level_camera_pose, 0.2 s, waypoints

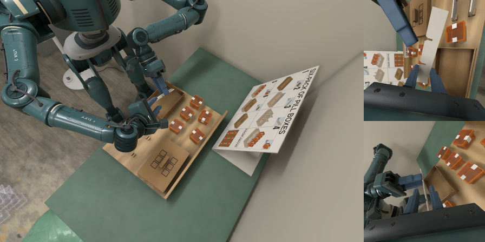R -51 574 345, 32 46 83, 44 70 -56, 26. L -26 596 417, 45 71 -55, -45 71 55, 29. Camera 739, 7 90 44, 100 -8 0
R487644336532546583544570444026 L493649354545571445455571555029

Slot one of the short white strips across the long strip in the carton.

L494649354545571446455571555000
